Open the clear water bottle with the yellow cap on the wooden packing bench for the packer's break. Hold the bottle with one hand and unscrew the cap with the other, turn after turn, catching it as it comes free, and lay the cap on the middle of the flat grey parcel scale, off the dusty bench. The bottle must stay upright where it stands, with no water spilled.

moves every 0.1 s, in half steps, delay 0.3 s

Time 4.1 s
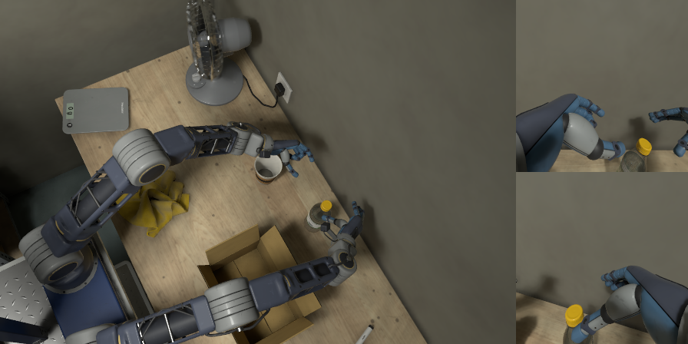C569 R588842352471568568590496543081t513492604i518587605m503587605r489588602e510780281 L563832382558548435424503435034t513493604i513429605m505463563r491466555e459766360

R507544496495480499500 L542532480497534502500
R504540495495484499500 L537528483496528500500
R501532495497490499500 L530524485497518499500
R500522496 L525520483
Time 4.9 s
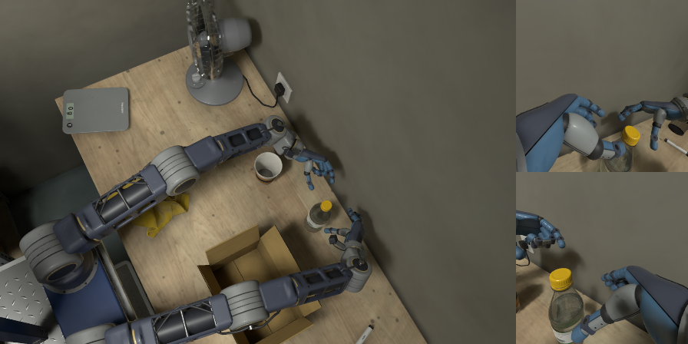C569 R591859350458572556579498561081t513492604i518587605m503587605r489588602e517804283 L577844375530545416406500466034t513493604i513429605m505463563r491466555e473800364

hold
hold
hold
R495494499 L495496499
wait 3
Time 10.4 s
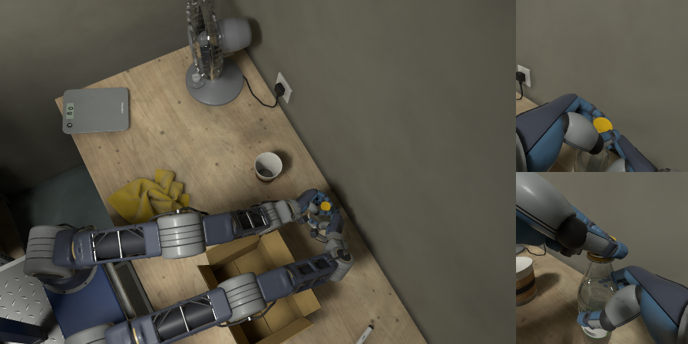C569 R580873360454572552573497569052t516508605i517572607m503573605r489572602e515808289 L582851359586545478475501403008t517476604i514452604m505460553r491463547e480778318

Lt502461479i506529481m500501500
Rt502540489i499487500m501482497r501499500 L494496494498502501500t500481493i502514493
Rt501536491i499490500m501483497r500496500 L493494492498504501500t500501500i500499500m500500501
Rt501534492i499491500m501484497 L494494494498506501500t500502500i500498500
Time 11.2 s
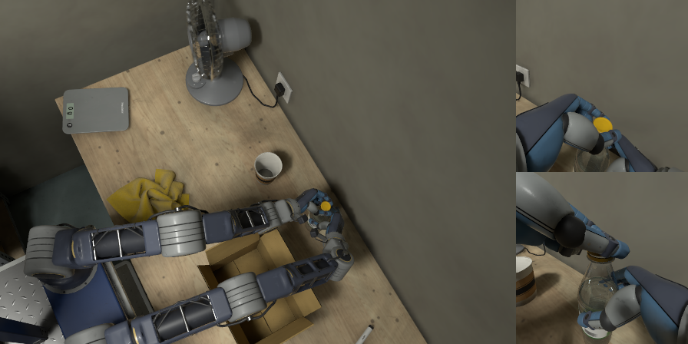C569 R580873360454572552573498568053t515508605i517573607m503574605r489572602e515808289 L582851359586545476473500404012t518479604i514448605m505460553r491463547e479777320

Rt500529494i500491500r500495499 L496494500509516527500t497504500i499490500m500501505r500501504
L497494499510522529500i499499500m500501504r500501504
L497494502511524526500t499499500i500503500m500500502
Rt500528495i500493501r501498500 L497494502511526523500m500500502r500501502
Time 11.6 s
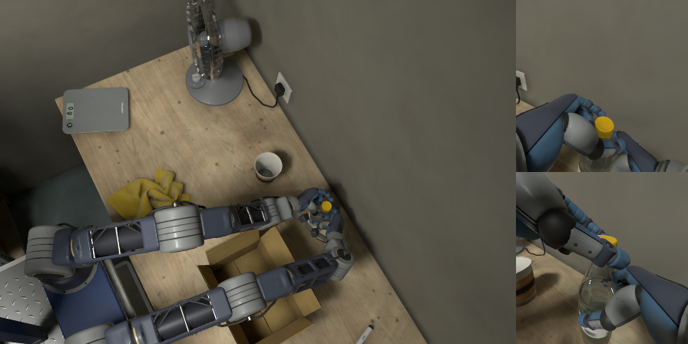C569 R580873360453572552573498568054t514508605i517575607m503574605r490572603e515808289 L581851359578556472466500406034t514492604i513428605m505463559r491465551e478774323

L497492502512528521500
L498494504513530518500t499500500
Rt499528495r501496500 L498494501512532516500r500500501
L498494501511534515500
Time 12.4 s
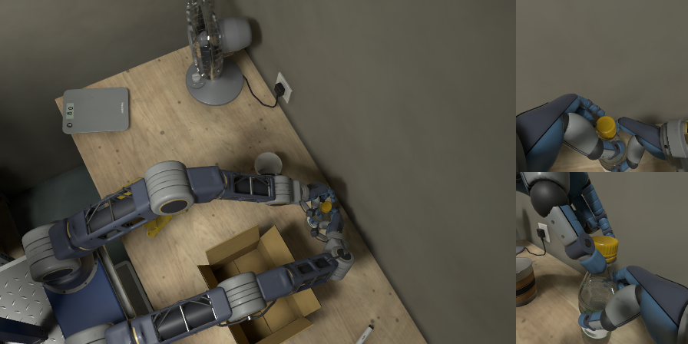C569 R580873360453572551573499568054t513508605i516575607m503574605r490572602e515808289 L580850359542581460431500428032t513491604i513430605m505463562r491466556e470774350

L500494500506536503500
L499496498506536503500
L501496497506538503500t500497500i500503500
L502498499506538503500t500494500i500506500r500500499
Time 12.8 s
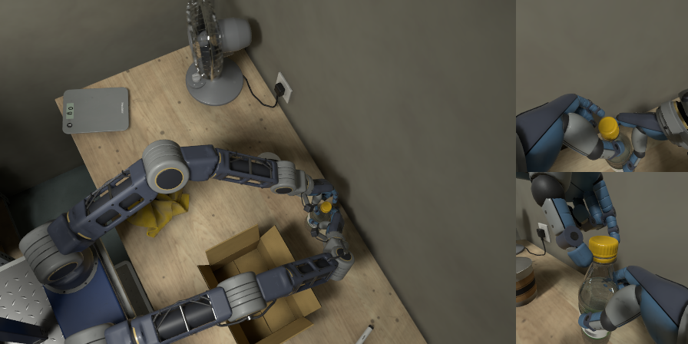C569 R580873360453572551573499568054t513508605i516575607m504574606r490572602e515808289 L580850360526586457414500448032t513491604i513430605m505463562r491466556e467784364

L500498500505536501500t500499500i500501500r501500500
L499498498504532500500t500492500i500508500m500500499r500500499
L499498498503528501500t500501500i500499500m500501500r500500501
L498498497502518499500t500501500
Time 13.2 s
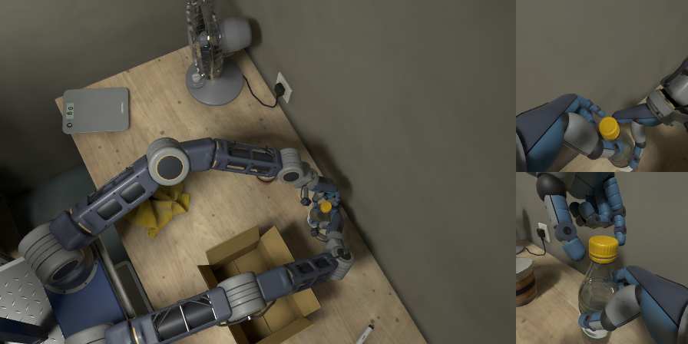C569 R580873360453572551573499568054t513508605i516575607m504574606r490572602e515808289 L580849360512589456404500473027t513488604i513433605m505463562r491466555e469796368

Li500497500m500500501
hold
Lr500500499
hold
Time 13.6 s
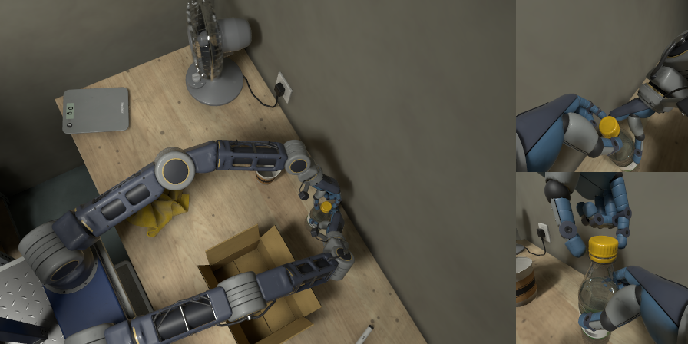C569 R580873360453572551573499568054t513508605i517575607m504574606r490572602e515808289 L580849360505590456401500490026t513487604i513434605m505464562r491466556e471801367

hold
hold
hold
R499496498
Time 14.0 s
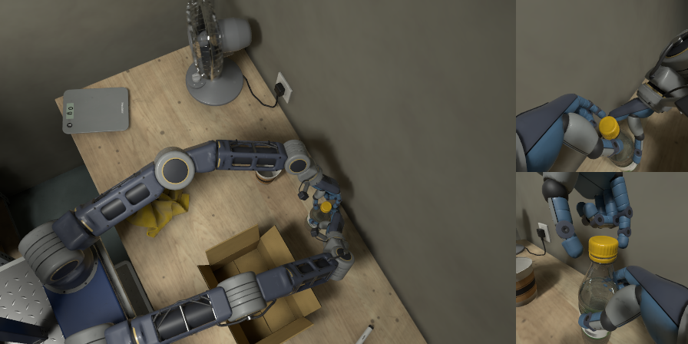C569 R580873360453572551573499568054t513508605i517575607m504574606r490572602e515808289 L580849360505590456401501490027t513488604i513433605m505463563r491466555e471801367

hold
hold
Rt499528495i501493500m500485498r500496500 L499498498501502502500t500497500i500502500
L499500498501504502500t500495500i500505500
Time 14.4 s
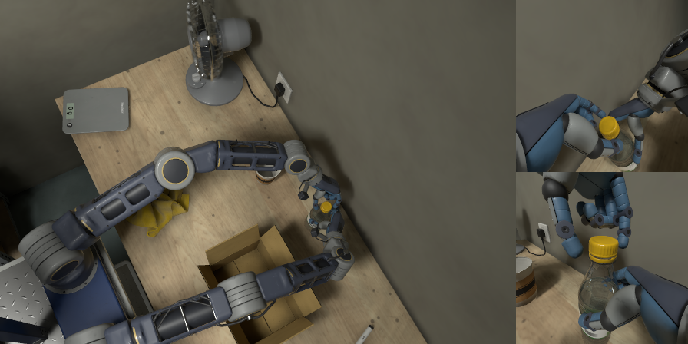C569 R580873360453572551573499568054t513508605i517575607m504574606r490572602e515808289 L580849360505590456401501490027t513488604i513433605m505463563r491466555e471801367

L499500498500506500500t500495500
L499498498t500496500i500504500
Lt500496500i500504500
L497496499500498500500t500496500i500504500
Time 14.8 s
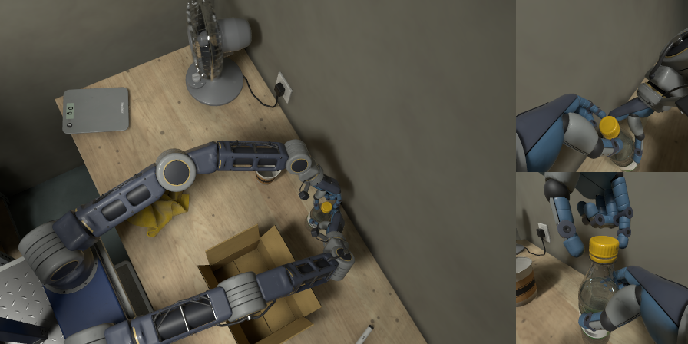C569 R580873360453572551573499568054t513508605i517574607m503574606r489573602e515808289 L580850360503590456400500492023t513485604i513436605m505463563r492466555e473803366

L496498500500496500500t500496500i500504500
L496498500500494500500t500501500i500501500
L496496498500482500500t500494499i500506499m500500499
L496496498500466500500t501488497i501513497m500500497r500500497
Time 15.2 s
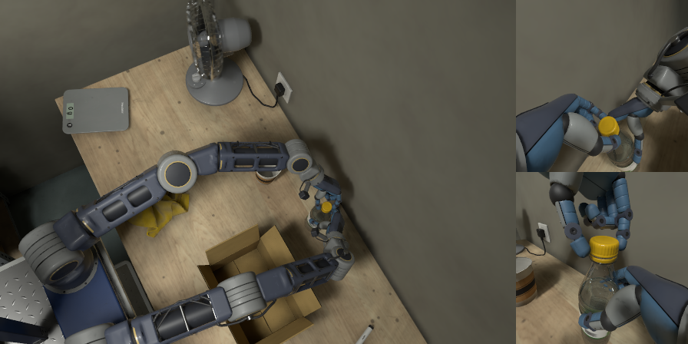C569 R580873360453572551573499568054t513508605i517574607m503574606r489573602e515808289 L580850360503590456400500492017t513482604i513439605m505463563r492466555e472802366

L495498496501450502500t502483496i502517496
L494500497501438502500m500500497
L493498495500434500500t503483495i502517495m500500497r500500498
R496496498 L492500498500436500500r500500498
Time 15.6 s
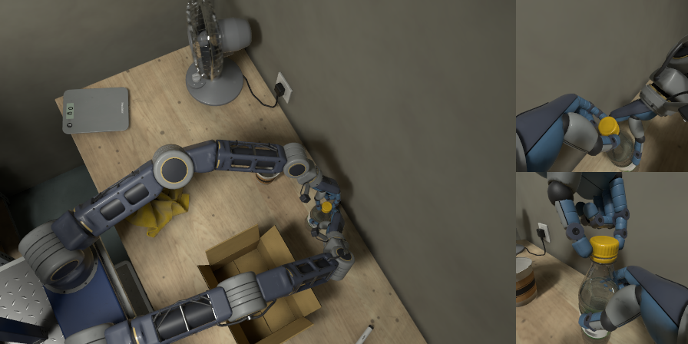C569 R580873360453572551573499568054t512508605i517574607m503575606r489573602e515808289 L580850360511590457403499474015t512480604i513441605m505463561r492466554e469792366

L494500497500438500500t503483496m500500497r500500498
R499496498 L495498496500438500500r500500498
L495498496501436502500e531492378
L495498496501430502500i502516495m500500498r500499498
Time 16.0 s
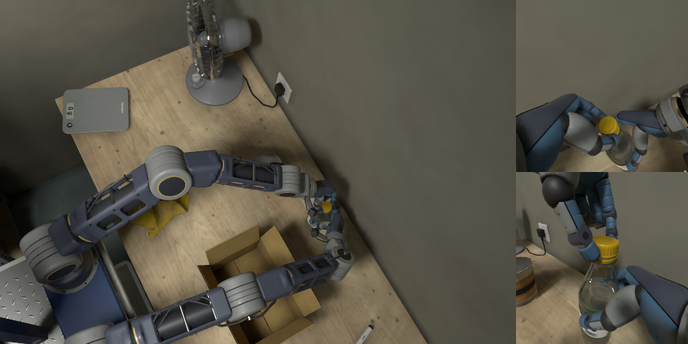C569 R580873360453572551573499568054t512508605i517574607m503575606r489573603e515808289 L580850359528590467425499434014t512480604i513442605m505463558r492466551e472774346

L497498495503424501500
R499496498 L498496492503420501500
R497496499 L499496494503418501500m500499498r500499498
L499498494502432499500t501491498i500508498m500500499r500500499
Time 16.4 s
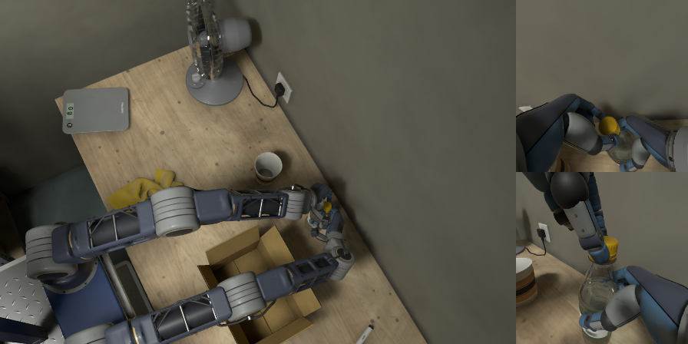C569 R580873360453572551573499569054t512508605i517574607m503575606r489573603e515808289 L580849360540590484465499406015t512480604i513442605m505463555r492465549e479775321

L497498495502454499500t501500500i500501500m500500501r500500501
L496498498500474500500t500502500i500498500
L497500499500486500500t501504500i501496500
L497498499500498500500t501507500i500493500m500500502r500501502
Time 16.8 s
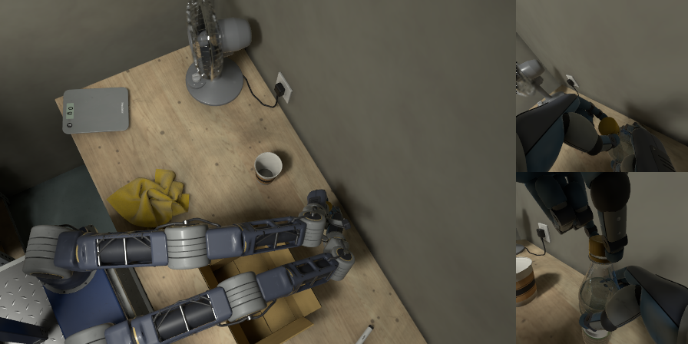C569 R580873360453572551573499568054t512508605i517574607m503575606r489573603e515808289 L580849359543590507516500401015t511481604i513442605m505463554r492465547e485789313

L496500500501510502500i500493500m500501504r500501504
R497496499 L497498502500532500500t501504500i500496500m500500505r500501505
L499500505500560500500i500499500m500500505
L497496506500580500500t501500500r500500503
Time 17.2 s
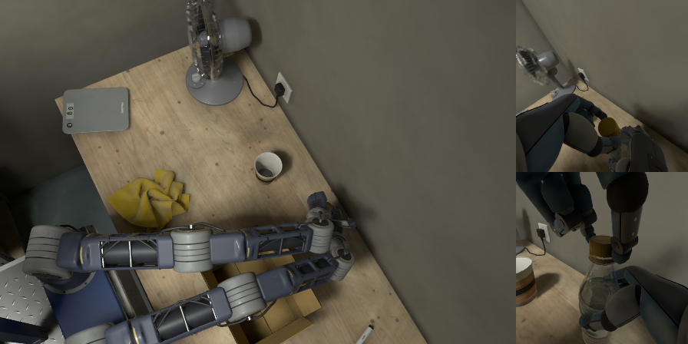C569 R580873360453572551573499568054t512508605i517574607m503575606r489573603e515808289 L580849359542590510523500403023t512486605i513437605m505463556r492465550e485791313

L496498505498586501500t500499500i499500500m500500502e465434578
Rt501528495m501484497 L497498502498582501500
L499498503499576498500
R497496499 L501496502499572498500t500495500i500505500
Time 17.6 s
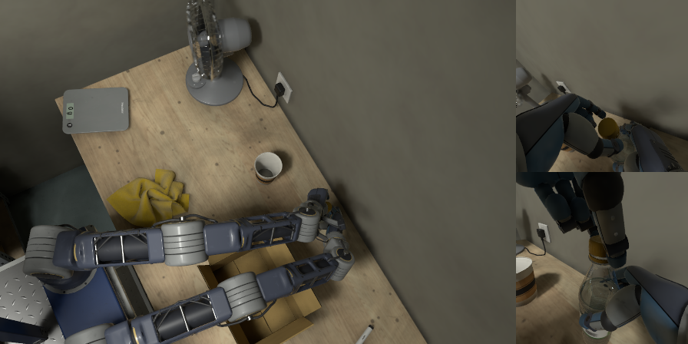C569 R580873360453572551573499568054t512508605i517574607m503575606r489573603e515808289 L580850360542590491478500402027t513488604i513434605m505463561r492466554e479776321

L502496503499568498500e471528637
L500494504497568499500t500495500i500505500e476552625
L501496502497568499500t500496500i500505500
L502494503497572499500t500496500i500505500
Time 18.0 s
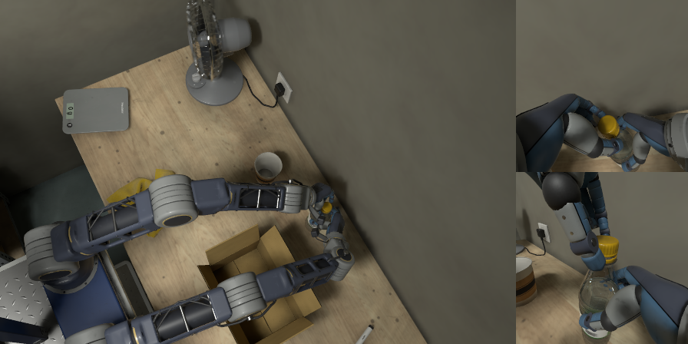C569 R580873360453572551573499568054t512508605i517574607m503575606r489573603e515808289 L580850359530590470430500428023t513486605i512436605m505464562r492466555e472775347

L503494505499570498500t500496500i500501500
L500496507499552498500t500499500i500502500
R498496497 L498498504497532499500t500493498i501507498m500500499r500500499
Lt500487497i502513497m500500497r500500497
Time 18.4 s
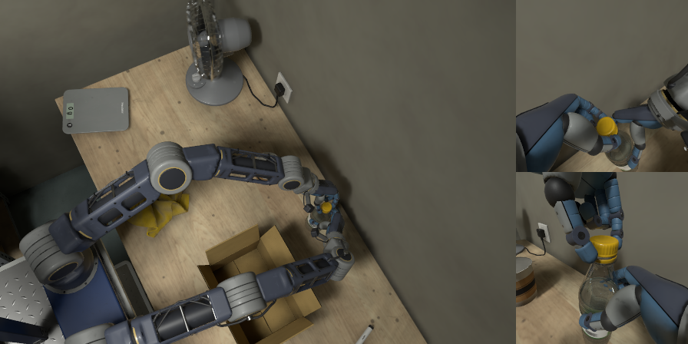C569 R580873360453572551573499568054t512508605i517574607m503575606r489573603e515808289 L580849359512590458404499472017t513482605i512440606m505464562r492466555e471794365

R498496497 L497498499500498500500t500485496i502514496
L496496498500480500500m500500497
L495496499500464500500t500484496i502514496m500500497r500500498
L495498499500448500500r500500498
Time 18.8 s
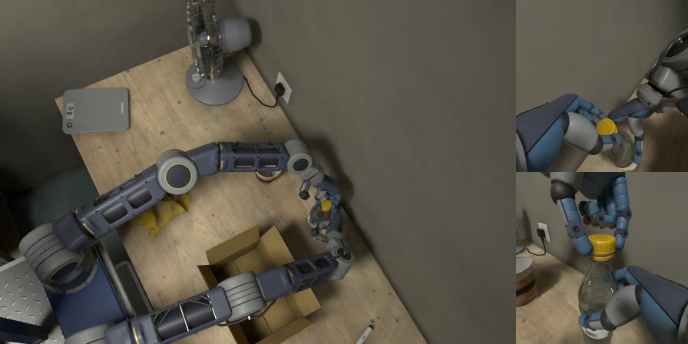C569 R580873360453572551573499568054t513508605i517575607m503575606r489573602e515808289 L580849360504590456400500491014t514480604i513443605m505464560r492466553e473800365

L494500497501436502500t502484496i502515496m500500497r500500498
L492500498501434502500t502483496r500500498
L492498498502436499500m500500498r500499498
L493498500502436499500e527454383
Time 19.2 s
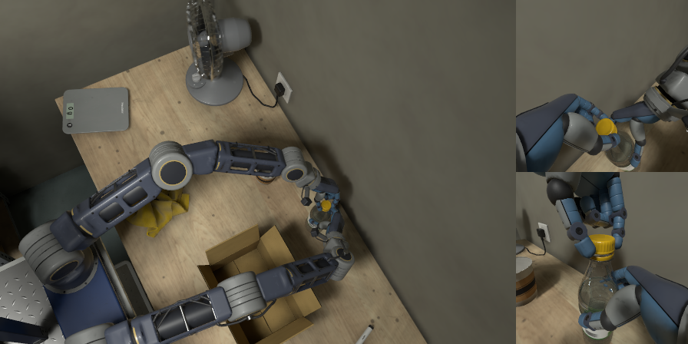C569 R580873359453572551573499568054t513508605i517575607m503575606r489573602e515808289 L580849359516590459408499462014t513480604i514443605m505463557r492466551e470784360

R499496498 L494500497501434502500i501517495m500499498r500499498
L495500496501432502500
L495498496501428502500
R500496500 L495498496502422499500
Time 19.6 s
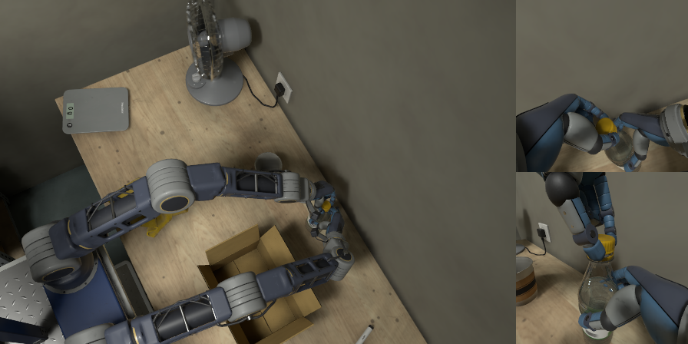C569 R580873360453572551573499569054t513508605i518574607m503574606r489573602e515808289 L580849360533590471435499424013t513478604i514442605m505463555r492465549e474773336

L496498493503418501500t503485496r500499499
R499496498 L497498490503420501500t503487497i501514496
L498500492501438502500t501495499i500506499
L496500493500460500500t499501500i500499500r500501501
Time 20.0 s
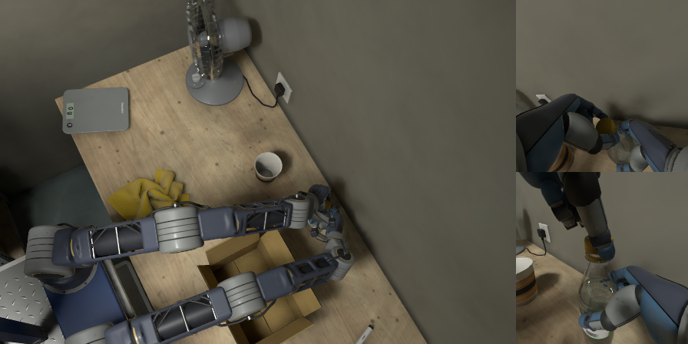C569 R580873360453572551573498569054t512508605i518574607m503574606r489573602e515808289 L580849360543590492483499401013t513479604i514442605m505462553r492465547e481780314

L496498498500478500500t499503500i500497500r500501501
L496500498t499504500i500496500
L496500500500502500500t500509500i500492500m500501503r500501503
Rt503528495i499494500 L496498500500514500500t500507500m500500505r500501505
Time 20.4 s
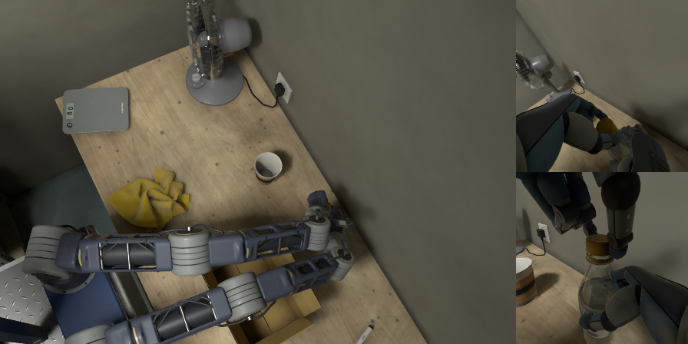C569 R580873360453572552573498568054t512508605i518574607m503574606r489573602e515808289 L580849359543590510523500403016t513480605i513441606m505462553r492464547e486792312

L499496503500540500500i500496500m500500505r500502505
L499498505500568500500m500500505r500501505e470420524
L495498507500582500500i499501500m500500504r500500503
L495500503498586501500m500501504
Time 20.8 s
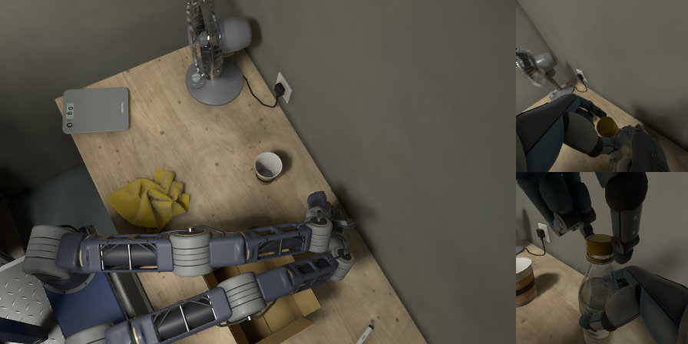C569 R580873360453572551573498568054t512508605i517574607m503574606r489573602e515808289 L580849359543590507517500401027t513487605i513433606m505463557r492466551e484787312

L499498503497582499500m500500502
L500496504499574498500t500499500r500500501
L500496504499570498500t499495500i500506500
L501494502499568498500e472532634
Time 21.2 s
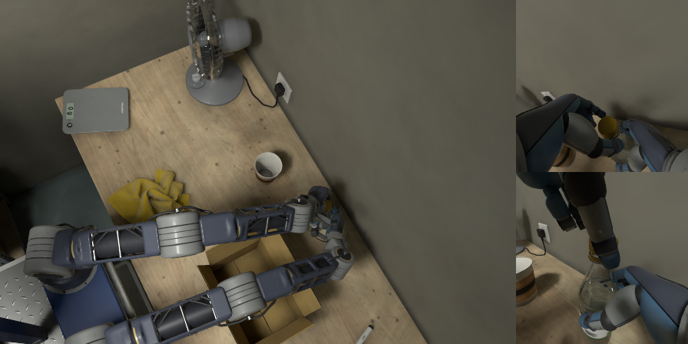C569 R580873360453572551573498568054t513508605i517574607m503574606r489573603e515808289 L580850359539590482459499409027t513488605i513434606m505464562r492466555e477773327

L501494506499566498500t500495500i500506500
R498496497 L501496502498570501500t500496500i500507500e484584609
L503494505497574499500t500496500i500502500
L502496503497566499500t500496500
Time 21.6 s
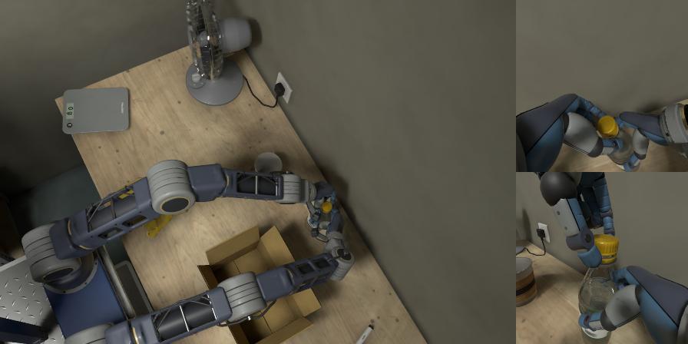C569 R580873360453572551573498568054t513508605i517574607m503574606r489573603e515808289 L580849359525590465420500440021t512485605i512438606m505463562r492466556e471778354

L497498506499546498500t500498500i500506499
L497498502499526498500t500492498i501512497m500500499r500500499
Rt500528495 Lt501486496i503519495m500500497r500500497
Lt501482495i503519494
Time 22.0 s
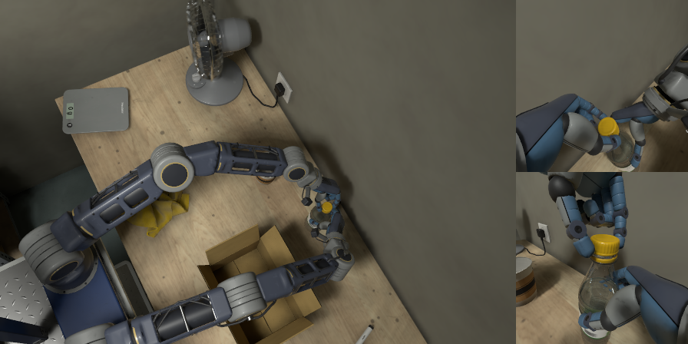C569 R580873360453572552573498568054t513508605i517574607m503574606r489572603e515808289 L581849359506590457401499484017t513481605i512440606m505463562r492466556e472798365

R497496499 Lm500500497
L496498498m500500497r500500498
Lr500500498
Lm500500497r500500498
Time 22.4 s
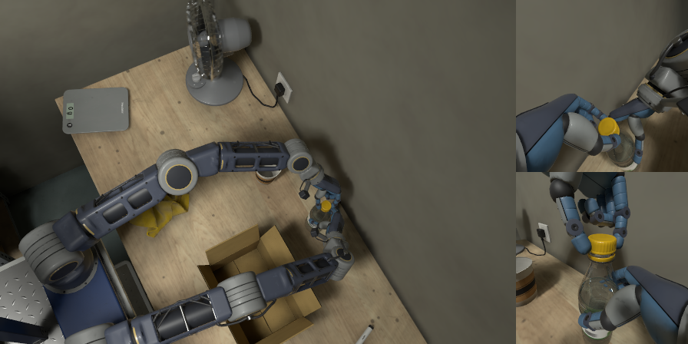C569 R580873360453572551573498568054t513508605i517574607m503574606r489572603e515808289 L580849360503590456400500491015t513481604i512443605m505463559r492466553e473800364

R499496498
L496498498500498500500m500500498r500500498
Rt499528495r501496500 L496498498500490500500m500500498
L496496498500478500500
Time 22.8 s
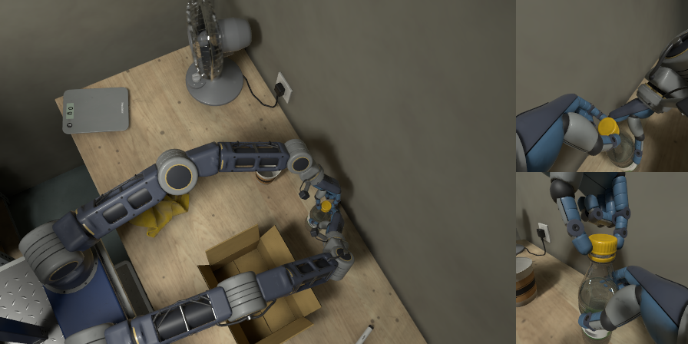C569 R580873360453572552573498568054t513508605i517574607m503574606r489572603e515808289 L580849360504590456400500491015t513481604i512443605m505463556r492466551e473800364

L494496497502460499500i503519494m500499498r500499498
L494498497502442499500
L491500496500432500500
R498496497 L493500495500432500500
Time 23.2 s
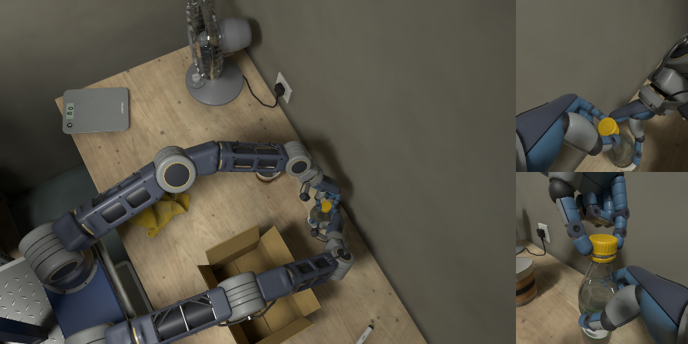C569 R580873360453572551573498568054t512508605i517574607m503574606r490573603e515808289 L580849359509590457402500480015t512481604i512443605m505463554r492466549e470792365

L494500497501434502500r500499499e525442379
L494498497501434502500e529468375
L494498497500432500500
R499496498 L495498496500430500500
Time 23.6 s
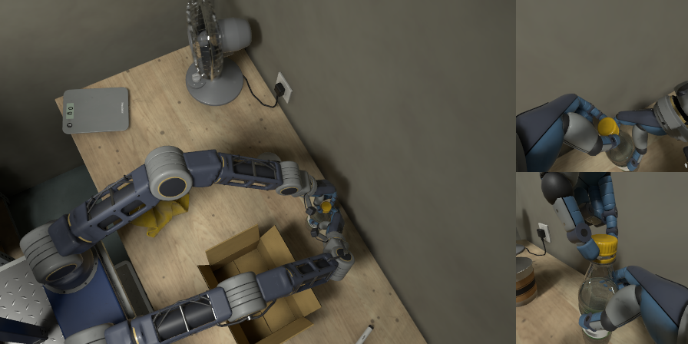C569 R580873360453572551573498568054t512508605i517574607m503574606r490573603e515808289 L580849359527590466422500437015t512481604i512443605m505462553r492465548e472774346

L497498495503424501500e532534384
L498498492503420501500
L498496492503418501500
L498496492503428501500
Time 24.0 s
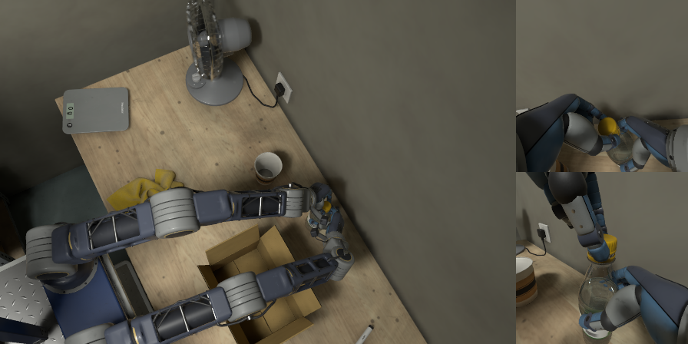C569 R580873360453572551573498569054t512508605i517574607m503574606r490573603e515808289 L580849360540590482462499408015t512481604i512443605m505462553r492464547e478775320

L498498492502450499500
R497496499 L496498493500472500500
L496492498500488500500
Rt501529495i499495501 L497482499
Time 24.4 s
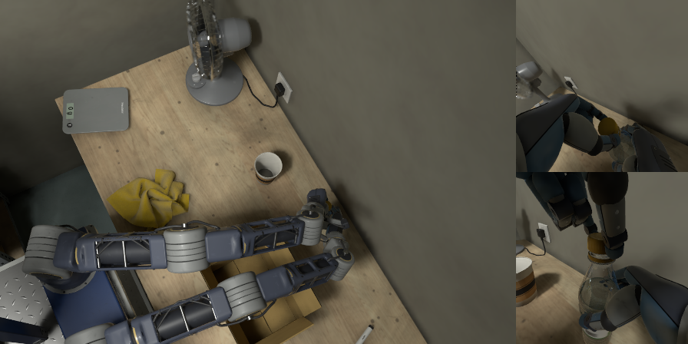C569 R580873360453572551573499568054t512508605i517574607m503574606r490573603e515808289 L580849359543590507515500401015t513481604i512443605m505462553r492464547e485789311

L497472499
L497466499500500500500
R497496499 L497470499
L497478499
